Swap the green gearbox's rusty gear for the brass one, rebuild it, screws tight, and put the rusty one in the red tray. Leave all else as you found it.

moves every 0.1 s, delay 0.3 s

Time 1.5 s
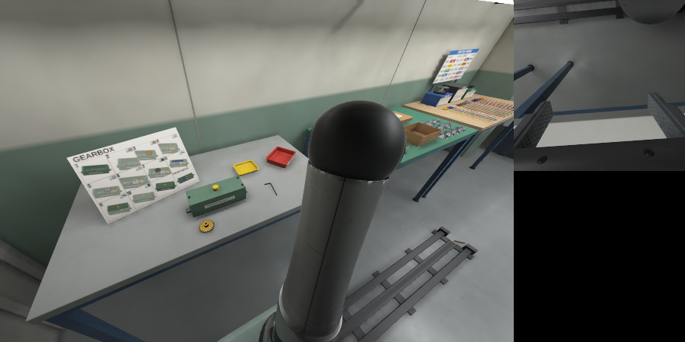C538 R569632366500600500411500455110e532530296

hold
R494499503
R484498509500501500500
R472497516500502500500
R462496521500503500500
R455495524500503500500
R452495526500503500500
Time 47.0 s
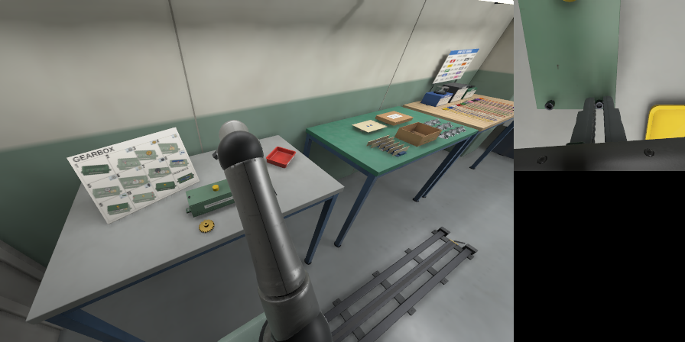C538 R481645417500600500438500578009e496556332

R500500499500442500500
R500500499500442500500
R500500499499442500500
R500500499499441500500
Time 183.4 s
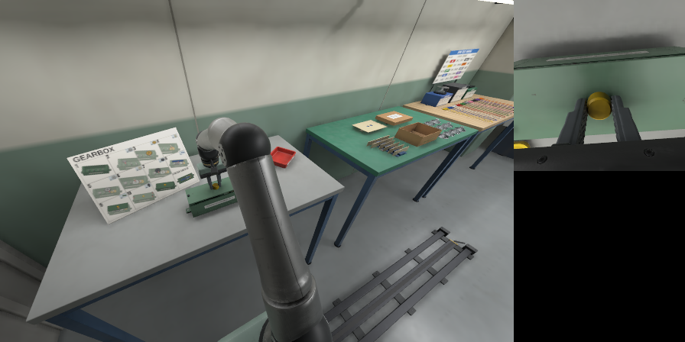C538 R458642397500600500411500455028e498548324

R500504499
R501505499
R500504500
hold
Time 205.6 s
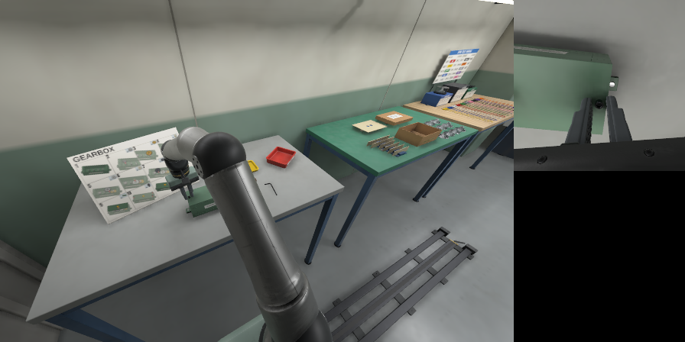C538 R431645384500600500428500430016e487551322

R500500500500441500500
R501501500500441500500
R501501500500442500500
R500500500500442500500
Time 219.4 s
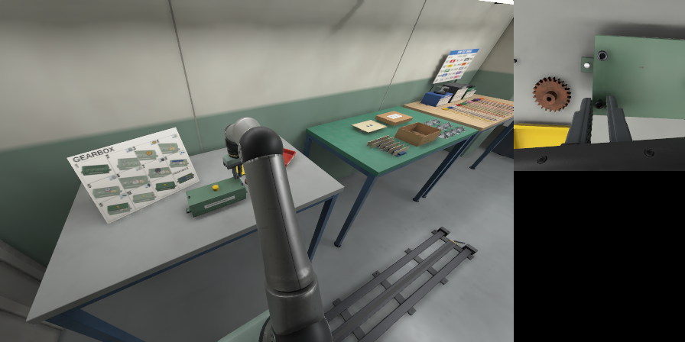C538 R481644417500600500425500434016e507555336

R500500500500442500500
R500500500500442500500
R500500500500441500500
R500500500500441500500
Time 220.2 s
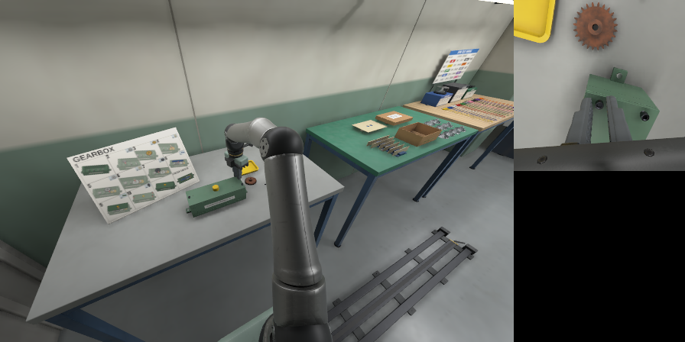C538 R481644417500600500581500441016e519557340

hold
hold
hold
R500500500500500500484
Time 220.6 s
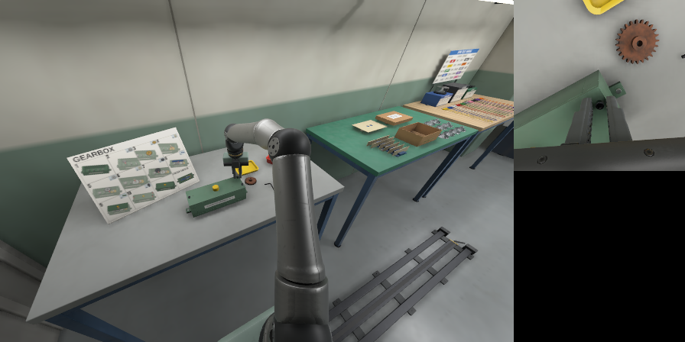C538 R481645417500600500600500507016e524559342

hold
hold
hold
R500500500500508500500
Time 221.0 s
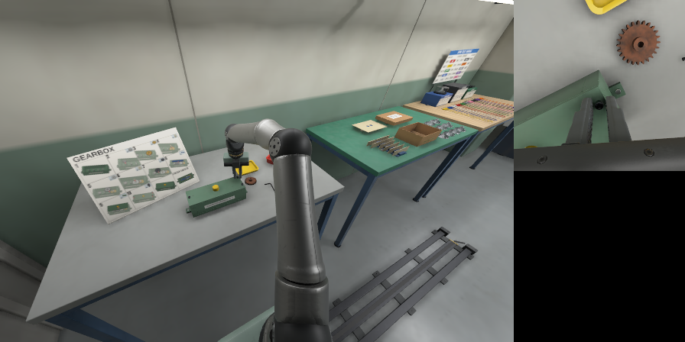C538 R481645417500600500600500507009e524559342

R500500500500530500500
R500500500500550499500
R500500500500557499500
R500500500500558500500
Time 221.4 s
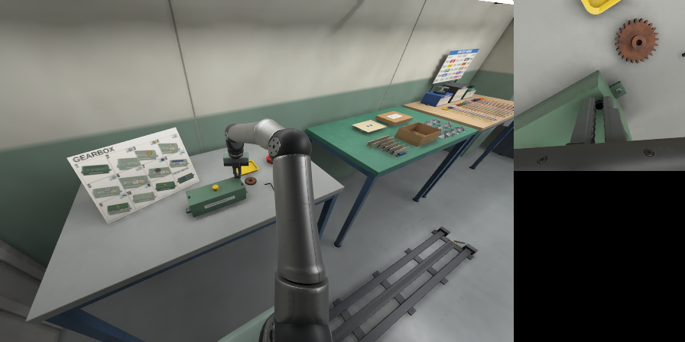C538 R481645417499600500600501496009e524559342

R500500500500558500500
R500500500500559499500
R500500500500559499500
R500500500500558500500
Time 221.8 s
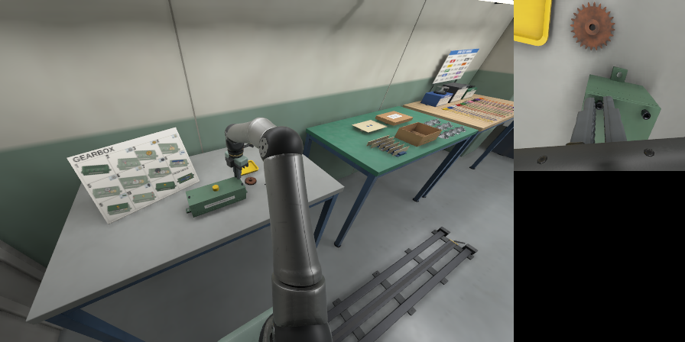C538 R481645417499600500562500421009e518557339

R500500500500558500500
R500500500500558500500
R500500500500558500500
R500500500500558500500
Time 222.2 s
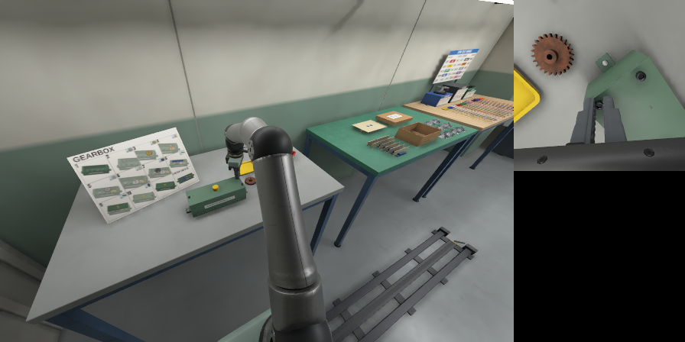C538 R481645417500600500477500403009e511555337

R500500500500559500500
R500500500500559500500
R500500500500558500500
R500500500500558500500
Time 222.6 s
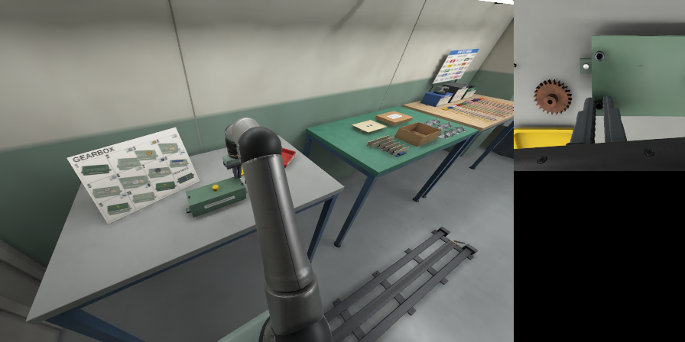C538 R481645417500600500410500457009e505555335

R500500500500559500500
R500500500500558500500
R500500500500558500500
R500500500500558500500
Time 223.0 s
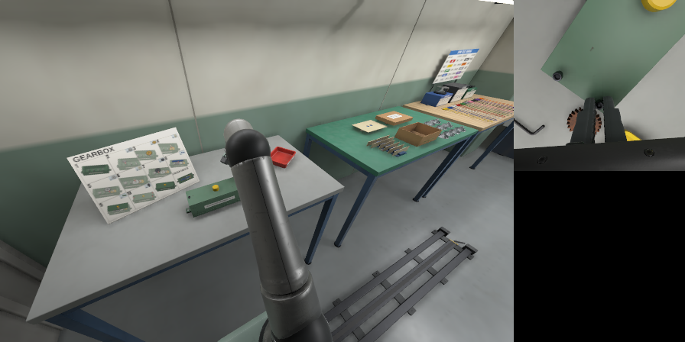C538 R481645417500600500410500544009e499556333

R500500500500559500500
R500500500500559500500
R500500500500558500500
R500500500500558500500
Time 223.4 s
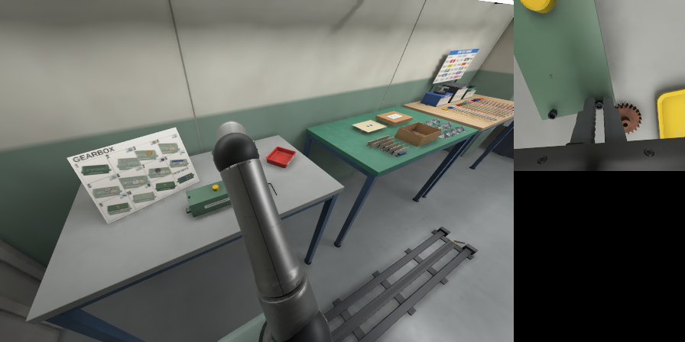C538 R481645417500600500478500598009e493557332

R500500500500559500500
R500500500500551499500
R500500500500528499500
R500500500500508500510
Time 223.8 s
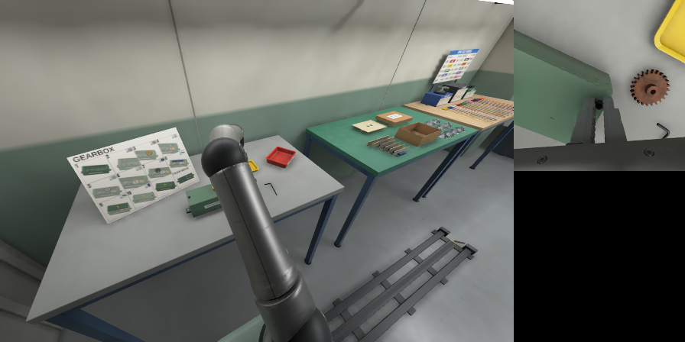C538 R481645417499600500563501578009e487559331

R500500500500501500507
hold
hold
R500500500500492500500
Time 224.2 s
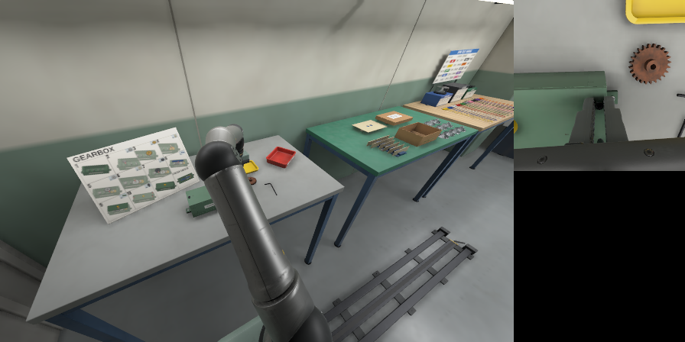C538 R481645417500600500587500550019e483561330

R500500500500470500500
R500500500500451500500
R500500500500443500500
R500500500500441500500
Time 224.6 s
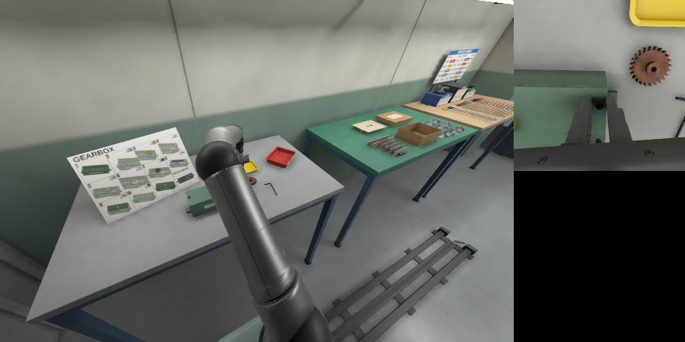C538 R481645417500600500580500559016e484561330

R501499500500441501500
R500500500500442501500
R500500500500442500500
R500500500500442500500
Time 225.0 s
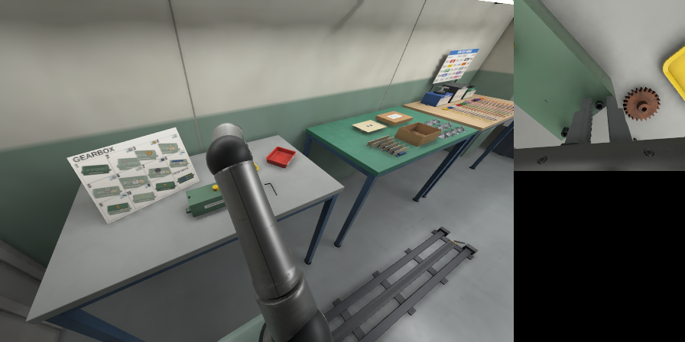C538 R481645417500600500507500600016e489558331

R500500500500442500500
R500500500500442500500
R499500500500441500500
R500500500500441500500
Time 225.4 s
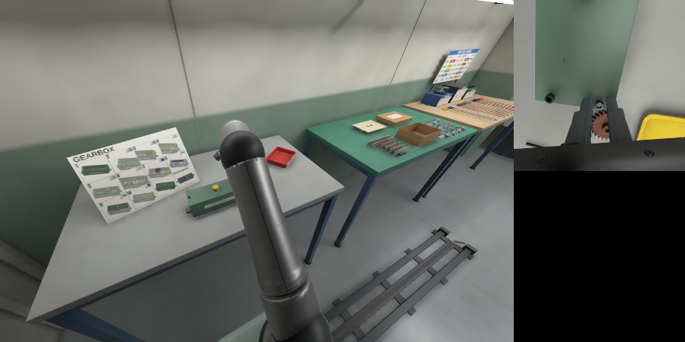C538 R481645417500600500427500568016e496556333

R500500500500442500500
R500500500500442500500
R500500500500442500500
R500500500500441500500
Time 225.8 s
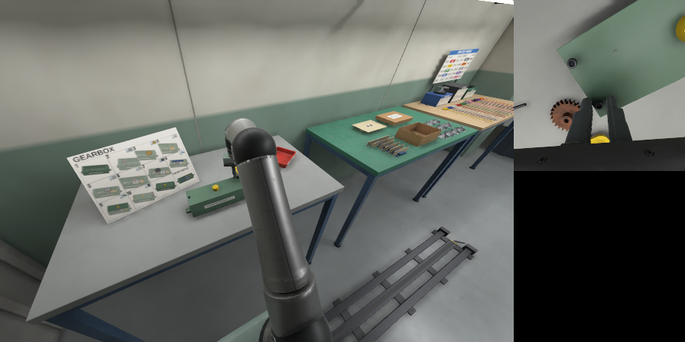C538 R481645417500600500401500485016e502555334

R501500500500442500500
R501500500500442500500
R500500500500442500500
R499500500500442500500
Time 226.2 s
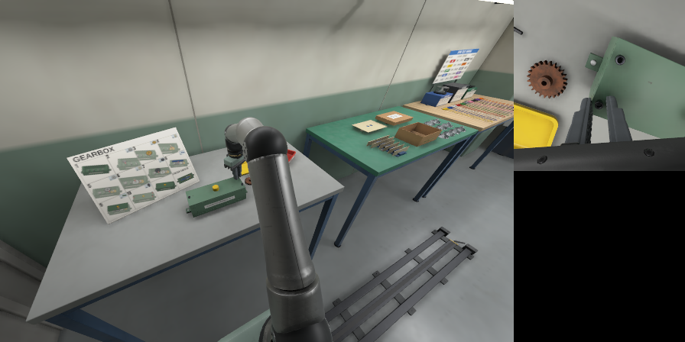C538 R481645417500600500450500413016e509555336

R500500500500441500500
R500500500500441500500
R500500500500442500500
R500500500500442500500
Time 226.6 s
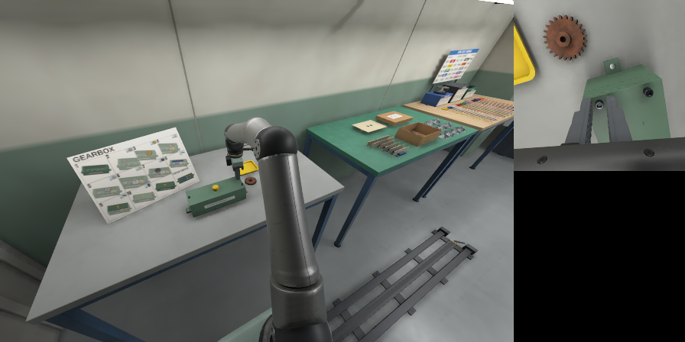C538 R481645417500600500537500407016e515556338

R500500500500442501500
R500500500500449501500
R500500500500471500500
hold
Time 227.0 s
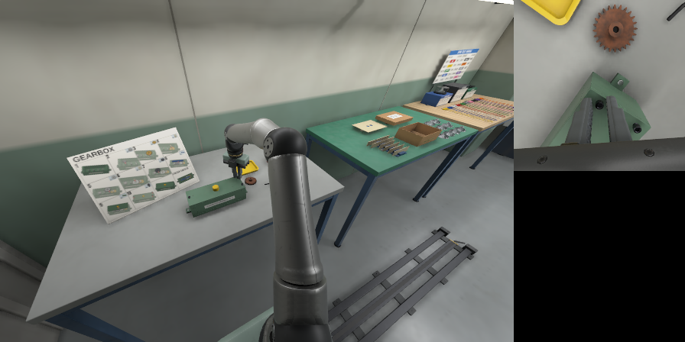C538 R481645417500600500596500471016e521558341

R500500500500499500500
hold
R500500500
R499500500500501500484
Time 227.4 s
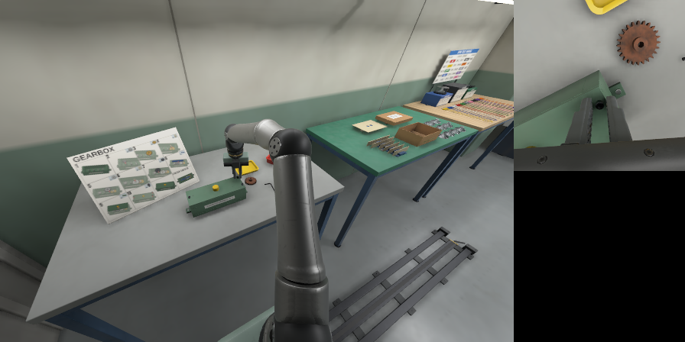C538 R481645417500600500600500507016e524559342

hold
R500500500
hold
R500500500500507500500
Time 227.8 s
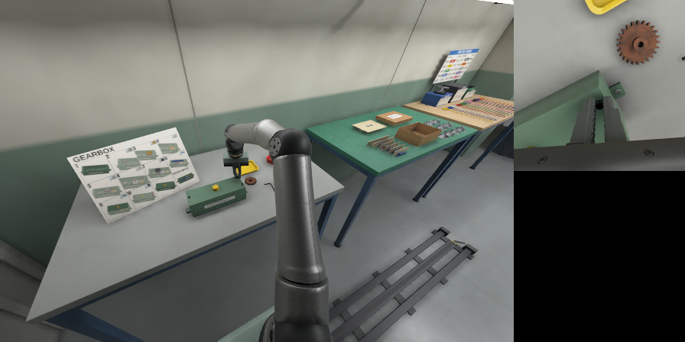C538 R481645417500600500600500507009e524559342

R500500500500529500500
R500501500500549500500
R500501500500557500500
R500501500500559500500
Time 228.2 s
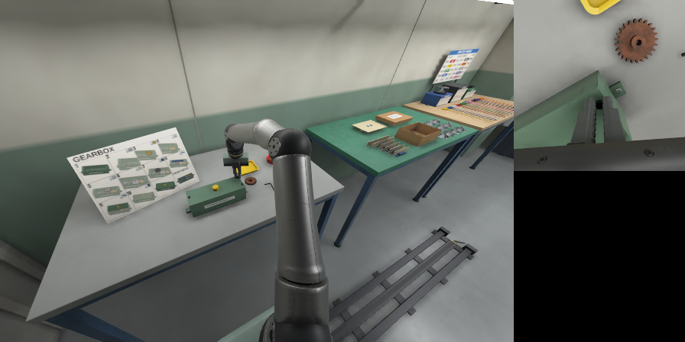C538 R481645417500600500600500496008e524559342

R500501500500559499500
R500501500500558499500
R500501500500558500500
R500501500500558500500
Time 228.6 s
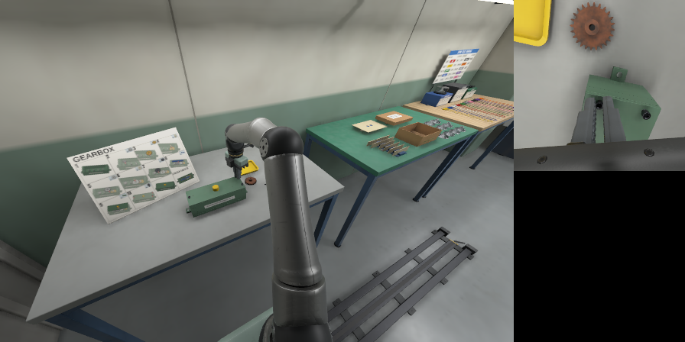C538 R481645417499600500561500421008e518557340

R500501500500558500500
R500501500500559500500
R500501500500559500500
R500501500500558500500
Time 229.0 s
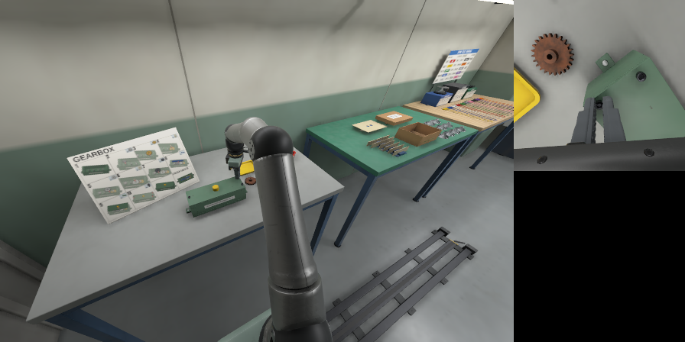C538 R481645417500600500477500403008e512555337

R500501500499558500500
R500501500499559500500
R500501500500559500500
R500501500500558500500
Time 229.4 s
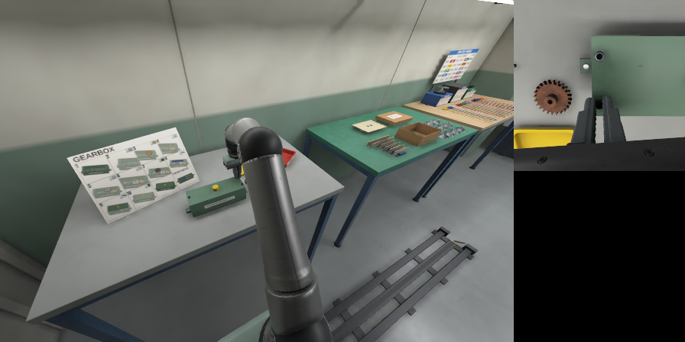C538 R481645417500600500410500457008e506555335

R500501500500558500500
R500501500500558500500
R500501500500558500500
R500501500500559500500
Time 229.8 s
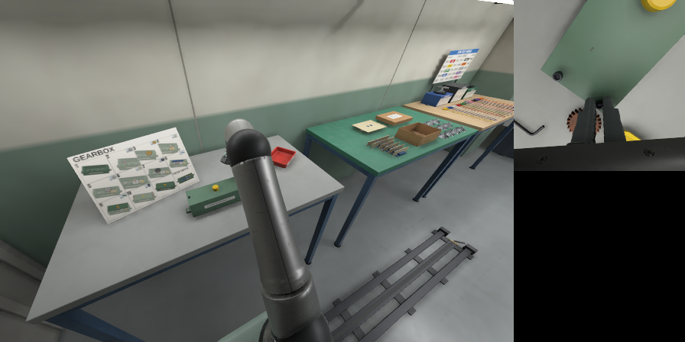C538 R481645417500600500410500544008e500555334

R500501500500559500500
R500501500499558500500
R500501500499558500500
R500501500500558499500
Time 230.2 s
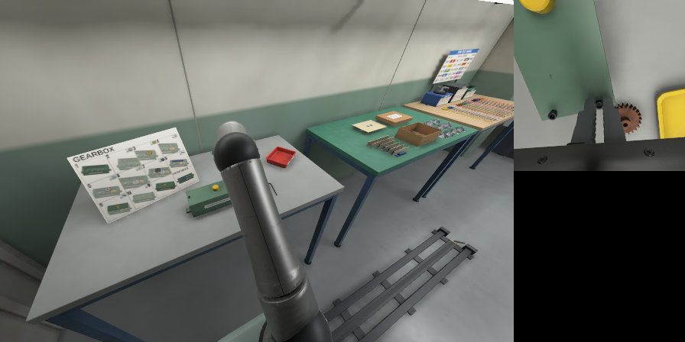C538 R481645417499600500479500598008e493557332

R500501500500558499500
R500501500500551500500
R500500500500529500500
R500500500500509500510
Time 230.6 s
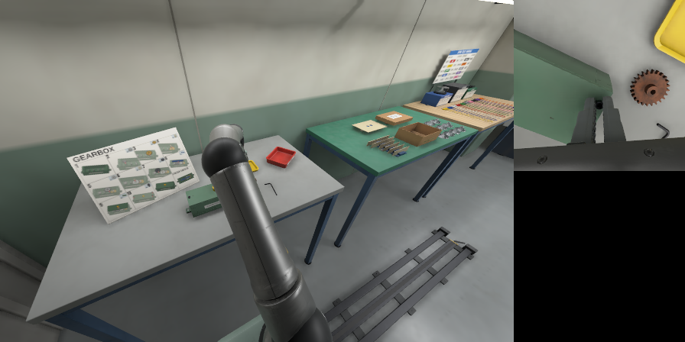C538 R481645417500600500563500578008e487559331

R500500500500501500508
hold
hold
R500500500500492500500
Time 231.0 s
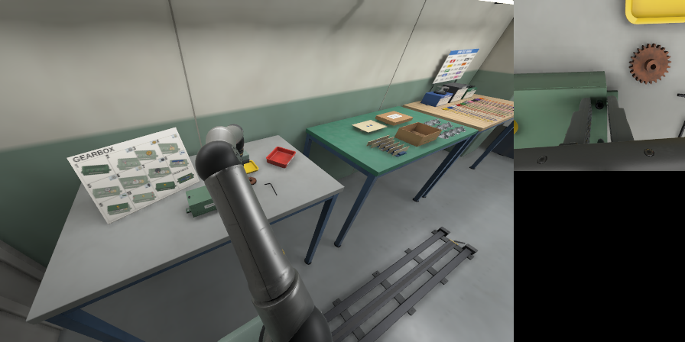C538 R481645417500600500587500550018e483561330

R500501500500470500500
R500500500500450500500
R500500500500443500500
R500499500500442500500
